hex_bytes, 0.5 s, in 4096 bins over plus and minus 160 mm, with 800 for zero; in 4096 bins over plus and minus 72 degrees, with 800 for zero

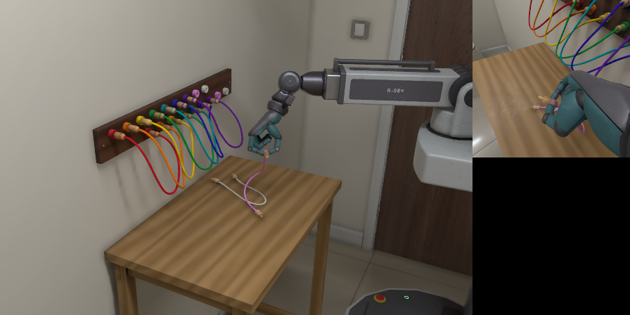R 97 603 1328, 22 91 -36, -98 22 -5, 0, tips 18 35 104, 19 58 103, 7 32 70, -8 28 64, -17 31 56. Base. Camera 784, 0 42 91, 100 -1 0

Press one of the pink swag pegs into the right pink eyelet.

A2580B2CE72089BAC5FFF800800800800800800800800800800800800800800800800800800
